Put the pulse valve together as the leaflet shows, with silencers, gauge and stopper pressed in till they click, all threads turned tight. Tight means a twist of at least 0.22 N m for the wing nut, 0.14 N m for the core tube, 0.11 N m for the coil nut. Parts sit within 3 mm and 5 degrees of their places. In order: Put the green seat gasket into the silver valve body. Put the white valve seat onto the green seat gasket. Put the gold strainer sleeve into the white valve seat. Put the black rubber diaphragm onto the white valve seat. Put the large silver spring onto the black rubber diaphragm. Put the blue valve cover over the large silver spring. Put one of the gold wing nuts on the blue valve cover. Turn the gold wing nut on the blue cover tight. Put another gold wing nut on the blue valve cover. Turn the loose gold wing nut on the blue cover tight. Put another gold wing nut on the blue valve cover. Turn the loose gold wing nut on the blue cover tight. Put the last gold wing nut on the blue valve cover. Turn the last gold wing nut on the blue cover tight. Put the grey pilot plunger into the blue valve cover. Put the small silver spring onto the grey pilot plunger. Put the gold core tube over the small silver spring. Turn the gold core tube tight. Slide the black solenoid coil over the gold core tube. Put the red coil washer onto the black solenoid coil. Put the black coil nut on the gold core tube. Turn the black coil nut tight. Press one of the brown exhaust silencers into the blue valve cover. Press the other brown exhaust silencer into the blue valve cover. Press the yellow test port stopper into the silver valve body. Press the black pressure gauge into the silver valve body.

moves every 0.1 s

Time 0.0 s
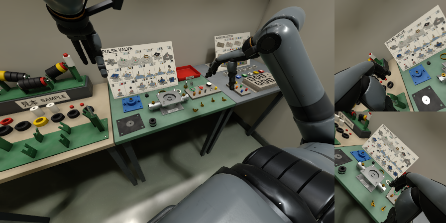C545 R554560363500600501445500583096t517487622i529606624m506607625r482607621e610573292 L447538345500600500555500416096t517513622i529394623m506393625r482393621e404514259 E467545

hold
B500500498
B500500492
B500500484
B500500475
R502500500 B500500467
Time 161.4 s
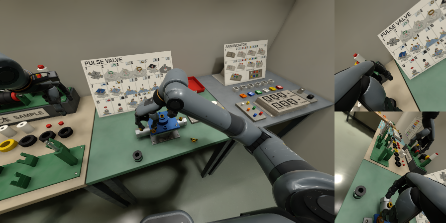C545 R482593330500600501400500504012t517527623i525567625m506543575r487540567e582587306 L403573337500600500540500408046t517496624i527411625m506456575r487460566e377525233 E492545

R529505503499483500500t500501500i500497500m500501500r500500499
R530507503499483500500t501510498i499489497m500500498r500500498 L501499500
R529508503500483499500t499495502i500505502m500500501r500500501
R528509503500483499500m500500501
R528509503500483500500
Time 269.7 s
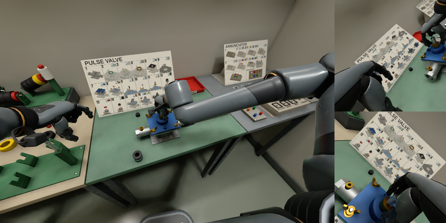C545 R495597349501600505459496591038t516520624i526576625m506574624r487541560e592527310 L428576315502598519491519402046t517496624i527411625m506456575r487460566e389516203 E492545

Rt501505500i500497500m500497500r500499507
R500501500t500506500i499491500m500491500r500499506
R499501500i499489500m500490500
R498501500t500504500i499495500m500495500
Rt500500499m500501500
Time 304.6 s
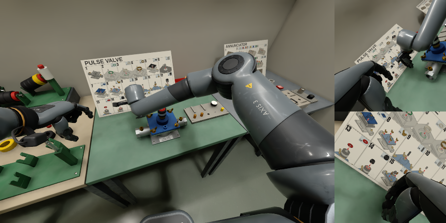C545 R458616375500600500475500597021t517527623i525564624m506565625r487542557e543535322 L428576315502598519491519402046t517496624i527411625m506456575r487460566e389516203 E492545

R522462485500484500500e538467496
R524461483500483500500t501511497i500496499m500495498r500501499e540467492
R526462482499483500500t501512497i500495499m500494498e542470489
R527462481499483500500e542473486
R527463481499483500500t501512497e540475483
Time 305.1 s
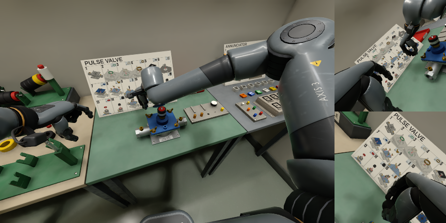C545 R472596365499600501446499584020t517527623i525564624m506565625r486543556e565519318 L428576315502598519491519402046t517496624i527411625m506456575r487460566e389516203 E492545

R527464480499483500500e538476479
R528464480500483500500
R529464480500483499500
R529468479499484499500
R530476478499484500500
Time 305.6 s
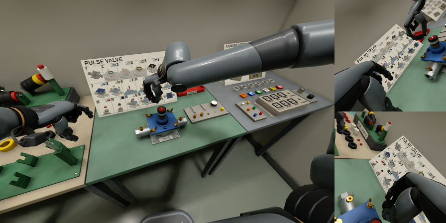C545 R487578354499600501423499564020t517528623i525564624m506565625r486543556e585509306 L428576315502598519491519402046t517496624i527411625m506456575r487460566e389516203 E492545

R527491481499486500500
R519507488499489500500
R509514494499493499500
R503509499t501510498i500496499
Rt501508498i500497499m500495498
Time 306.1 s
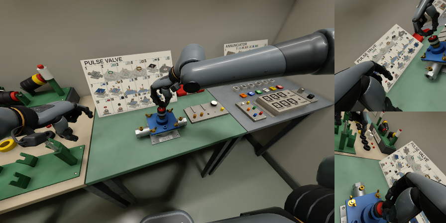C545 R494580350500600500415500552020t517527623i525564624m506565625r486543556e594511300 L428576315502598519491519402046t517496624i527411625m506456575r487460566e389516203 E492545

hold
hold
Rt500508498
R500500500
R499502498501499499500
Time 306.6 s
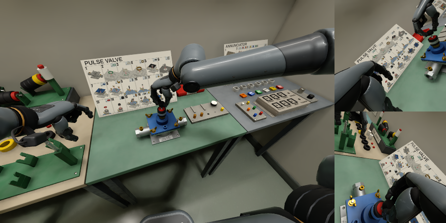C545 R494580350500600500415500552020t517527623i525564624m506565625r486543556e594511300 L428576315502598519491519402046t517496624i527411625m506456575r487460566e388516203 E492545

R498503496502499499500
R499504496502500499500
R500504498
R501503500
R500503501
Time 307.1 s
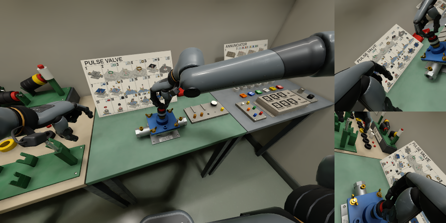C545 R494582349501600502415500552020t517527623i525564624m506565625r486543556e594511301 L428576315502598519491519402046t517496624i527411625m506456575r487460566e389516203 E492545

hold
R500502500
R501502500
R501503500
R500503500e498497500
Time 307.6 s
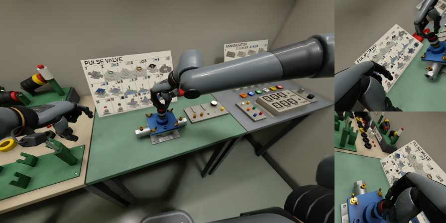C545 R494584349501600502415500552020t517527623i525564624m506565625r486543556e594512301 L428576315502598519491519402046t517496624i527411625m506456575r487460566e388516203 E492545

hold
hold
R500501499500516500500e500506503
R500501500501532500500t501512497i500495499m500493497
R500501500501541501500t502515496i500494498m500492496
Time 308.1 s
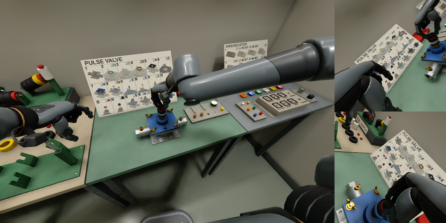C545 R494584349502600502434499575020t517528623i525564624m506565624r486543556e593512302 L428576315502598519491519402046t517496624i527411625m506456575r487460566e388516203 E492545

R500501500501544501500t502517495i499492498m500490496
R500501500501546501500t502518495i499491498m500489496
R500500500501547501500t502518495
R500500500501547501500e460491515
R500501500501547501500
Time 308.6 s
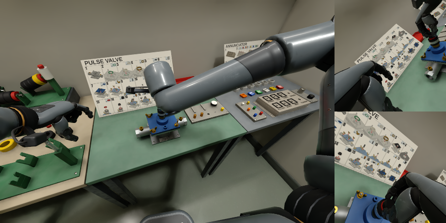C545 R494584349501600503514497599019t517529623i525564625m506565624r486543556e579510309 L428576315502598519491519402046t517496624i527411625m506456575r487460566e389516203 E492545

R500501499500548501500e456493512
R500500499500547501500e455492507
R501501499500546501500e457494505
R501501498501546501500
R500501498500535500500
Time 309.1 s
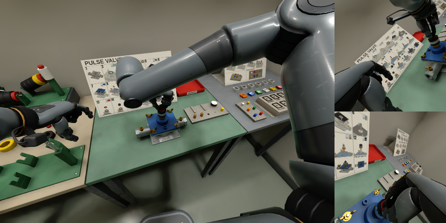C545 R494584350501600503584497555019t518529623i525564625m506565625r486543556e557508313 L428577315502598519491519402046t517496624i527411625m506456575r487460566e389516203 E492545

R500501497499516500500
hold
hold
R500499499500500500500
Rt499517494i499489496m500488495
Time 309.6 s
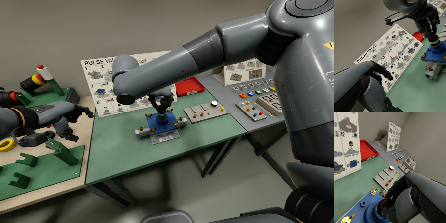C545 R494584350502600503588497548019t518529623i525564625m506565624r486543556e554508314 L428577315502598519491519402046t517496624i527411625m506456575r487460566e389516203 E492545

hold
hold
hold
R500499499500500500500
hold
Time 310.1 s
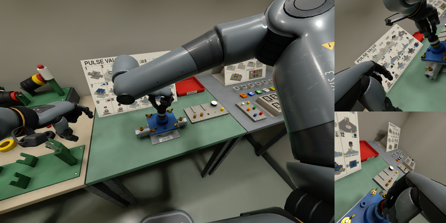C545 R494584350502600503588496547019t517529623i525564624m506565624r486543556e553509314 L428577315502598519491519402046t517496624i527411625m506456575r487460566e389516203 E492545

hold
hold
R500500498499498501500t500512497i500494498m500493497
R500500497499496501500t500503500i500499500m500498500
R500500497499495501500t500499500i500501500m500501500
R500501497499490500500t500499500i500501500m500501500
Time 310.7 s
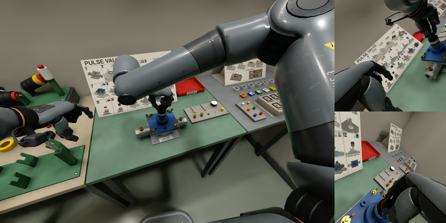C545 R494584349502600503586497550021t518528623i525566625m506566625r486543556e554508314 L428577315502598519491519402046t517496624i527411625m506456575r487460566e389516203 E492545

R500501498499475500500t499498500i500501500m500502500
R500500499499459500500t500497500i500501500m500502500
R500500499499450500500t500493500i501507500m500507500r500499503e541498492
R500500499499449499500t500494500i501508499m500508499r500499505
R500500500500450499500m500506499r500499505
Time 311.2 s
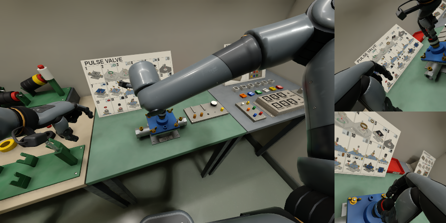C545 R493584349502600502532497595034t517522623i526573625m506573625r487542559e570508311 L428576315502598519491519402046t517496624i527411625m506456575r487460566e388516204 E492545

R500500500500450499500i500502500m500502500r500499505e547507485
R501500500499450499500t500499500r500499505
R501499499499450500500i500499500r500499505
R501500500499451500500i500499500m500499500e531508484
R501500501499453500500
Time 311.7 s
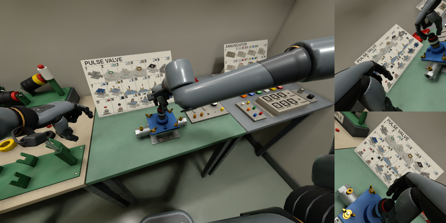C545 R493584348502600503444499583038t517520623i526574625m506575624r487541566e591512304 L428576315502598519491519402046t517496624i527411625m506456575r487460566e388516203 E492545

R500499501499457500500
R500499501499461500500
R500500501500464499500
R501500501500464499500e501520511
R500500500499462499500e501536518
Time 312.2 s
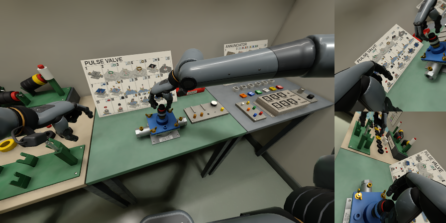C545 R494584349502600503403501524037t517520623i526574625m506574624r487541566e595516304 L428576315502598519491519402046t517496624i527411625m506456575r487460566e389516204 E492545

R501501500499459499500e495540521
R501501500499454499500
R500500500499451499500
R499500499499450499500e464516524
R500500499499461499500
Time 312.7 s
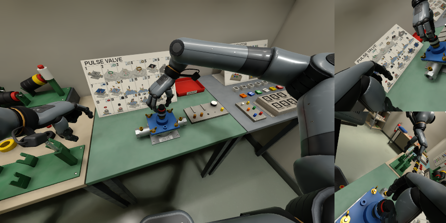C545 R494584349500600503418502443037t517520623i526574625m506574624r487541566e585532315 L428576315502598519491519402046t517496624i527411625m506456575r487460566e388516203 E492545

R500500500500480499500
hold
hold
hold
hold
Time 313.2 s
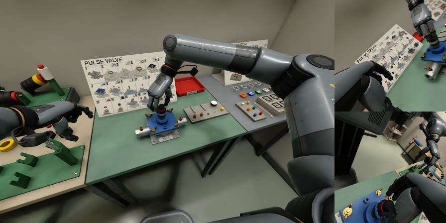C545 R494584349501600503429502430037t517520623i526574625m506574624r487541566e580533318 L428576315502598519491519402046t517496624i527411625m506456575r487460566e388516203 E492545

R500499501t500501500i500497500m500498500
R501498501t500507500i499492500m500492500
Rt500511500i499488500m500488500
Rt500510500i500495500
Rt500497500i499495500m500495500
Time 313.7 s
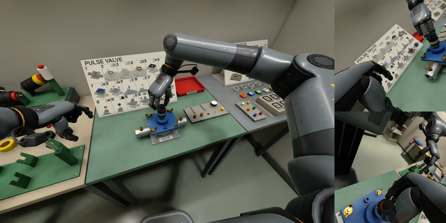C545 R494584349501600503429503430022t517526624i525565625m506565625r487541566e580533317 L428576315502598519491519402046t517496624i527411625m506456575r487460566e388516203 E492545

R500500500t500502499i500498499m500499499
R500500500500501500500t501511497i500494498m500495497r500500498
R501500500500502500500t501516496i500494498m500495497r500500497
R501500500500503500500t501514497m500495498
R500500500500504500500t501514497i499494499m500494498r500500497
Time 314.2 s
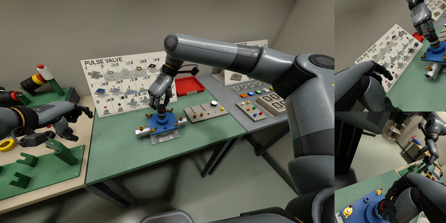C545 R494584349501600503427502432020t517528623i525563624m506564624r487541564e581533317 L428576315502598519491519402046t517496624i527411625m506456575r487460566e388516203 E492545

R499500500500506500500i499493498m500493498r500500497
R499500500500510500500
R500500500501526500500t502514496r500500497
R500500501501544501500t502515496e531483479
R500499501501551502500t502516495i499492498m500493497r500501497
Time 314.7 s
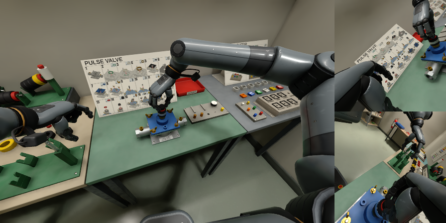C545 R494584349502600503406503466019t517528623i525563624m506564624r487541560e590529312 L428576315502598519491519402046t517496624i527411625m506456575r487460566e389516203 E492545

R500499501501550502500t502519494i499490497m500491496e521468475
R500499501501545501500r500501498e509460477
R500499501501540501500r500501498e502464481
R501499501501538501500
R501499501501539502500
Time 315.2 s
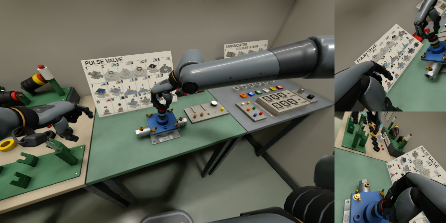C545 R494584349502600502411501545019t517528623i525564625m506564624r486542557e595514302 L428577315502598519491519402046t517496624i527411625m506456575r487460566e389516204 E492545

R500499501501540502500
R500499501501542501500
R500499501501547501500e479494512
R500499501501552501500
R500499501501555501500e459488517
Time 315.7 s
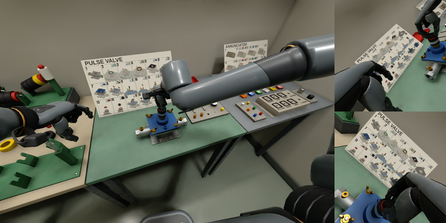C545 R494584349501600502473498596019t517529623i525564625m506564624r486542556e587511306 L428577315502598519491519402046t517496624i527411625m506456575r487460566e389516204 E492545

R501499501501555501500
R501499500501555501500e450491514
R501499500501555501500
R501499500501555501500e452499509
R501499499501547500500
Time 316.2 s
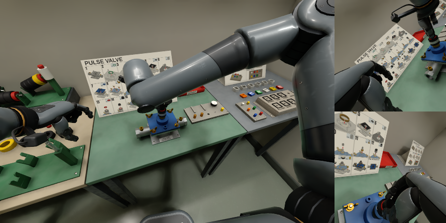C545 R494584350501600502568498573019t517529623i525564625m506564624r486542556e562508313 L428576315502598519491519402046t517496624i527411625m506456575r487460566e389516203 E492545

R501498499501527500500
hold
R501499498500501500500
hold
R501499499t500517495
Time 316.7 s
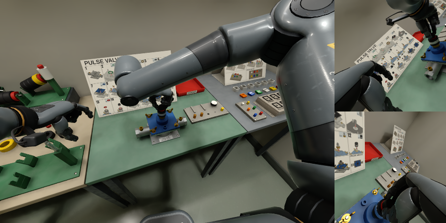C545 R494584350501600502584498554019t518529623i525564625m506564624r486542556e556509314 L428576315502598519491519402046t517496624i527411625m506456575r487460566e389516203 E492545

R500499499500500500500
hold
hold
hold
R500499499500500500500
hold
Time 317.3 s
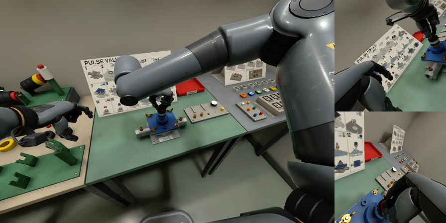C545 R494584350502600502584497554019t517529623i525564625m506564624r486542556e555509314 L428576315502598519491519402046t517496624i527411625m506456575r487460566e389516203 E492545

hold
hold
R501499499500498500500t501515496i499491497m500492497
R501499498500496500500t500506499i500496499m500496499
R501499498500494500500t500499500i500501500m500501500
R501499499500489500500i500501500m500501500
